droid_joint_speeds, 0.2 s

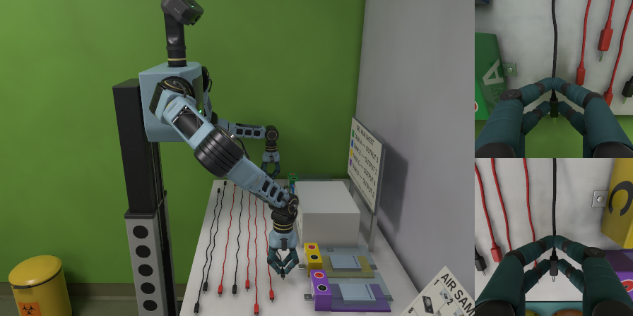R joints 66 55 -114 94 68 -49 49, 394 -292 54, 0 0 -100, 100 2 0, 0, tips 19 -4 131, 19 5 131, -19 11 131, -19 -11 130. L joints -3 34 1 84 34 -83 -3, 382 432 53, -1 1 -100, -100 -2 1, 0, tips 19 3 130, 19 -6 130, -19 -11 130, -19 11 130. Torso joints 855. Base. Camera 323 -1250 763, -6 94 -34, 100 5 -2

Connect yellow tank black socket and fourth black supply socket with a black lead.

[0.00, 0.01, 0.01, 0.02, -0.01, -0.02, 0.01, 1.00, 0.000, 0.000, 0.000, 0.000, 0.000, 0.000, 0.000, 0.000, 0.000, 0.000, 0.000, 0.000, -0.01, 0.00, 0.00, 0.03, 0.00, -0.02, 0.01, 1.00, 0.000, 0.000, 0.000, 0.000, 0.000, 0.000, 0.000, 0.000, 0.000, 0.000, 0.000, 0.000, 0.000, 0.000, 0.000, 0.00]
